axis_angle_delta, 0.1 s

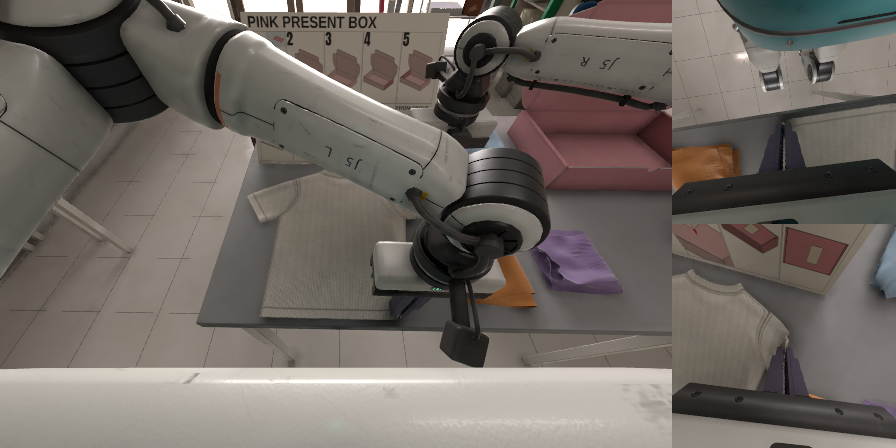R 493 -176 844, -1 4 -100, 9 -99 -4, 4. L 254 -102 825, 0 4 -100, 2 100 4, 5. Base. Head 0 55. Camera 142 0 1218, 57 0 -82, 0 -100 0

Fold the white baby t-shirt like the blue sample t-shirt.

right position: 0.0 1.3 1.6; rotation: -0.93 0.00 -0.37 2.7; gripper: 0.6
left position: 0.0 0.4 0.5; rotation: -1.00 0.00 0.00 2.5; gripper: 0.7
base: 0.0 0.0 0.0
